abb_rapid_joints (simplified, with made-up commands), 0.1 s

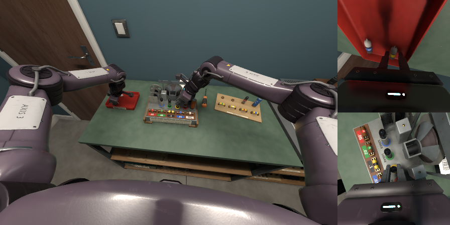R joints 87 24 -94 76 -59 10 68, 591 4 111, 11 45 -89, 97 -25 0, 17. L joints 93 35 -124 60 -67 -12 31, 617 437 32, 15 47 -87, -99 0 -17, 26. Torso joints 727. Base. Camera 131 9 610, 60 6 -80, 11 -99 0
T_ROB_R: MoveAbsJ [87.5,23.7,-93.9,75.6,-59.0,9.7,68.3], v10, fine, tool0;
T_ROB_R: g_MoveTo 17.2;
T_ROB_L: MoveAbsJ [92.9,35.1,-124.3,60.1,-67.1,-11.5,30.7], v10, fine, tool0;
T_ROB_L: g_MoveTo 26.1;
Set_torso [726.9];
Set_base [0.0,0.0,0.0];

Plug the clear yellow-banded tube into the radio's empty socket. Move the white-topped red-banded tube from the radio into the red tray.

T_ROB_R: MoveAbsJ [86.5,23.2,-94.3,74.6,-58.1,9.4,67.6], v50, fine, tool0;
T_ROB_R: g_MoveTo 0.2;
T_ROB_L: MoveAbsJ [92.9,34.9,-124.3,59.5,-67.2,-11.2,30.3], v30, fine, tool0;
